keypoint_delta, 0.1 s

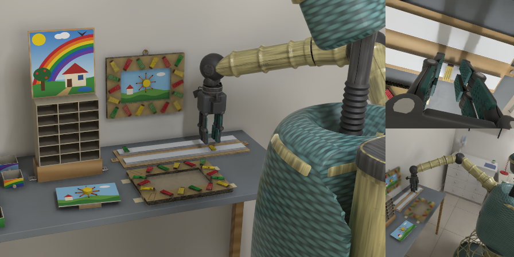R 87 807 1921, 0 100 -1, 93 1 36, 30. Base. Camera 1641, 1 38 93, 100 -4 0

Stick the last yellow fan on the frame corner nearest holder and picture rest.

R500502501501500501501500503 B500500500
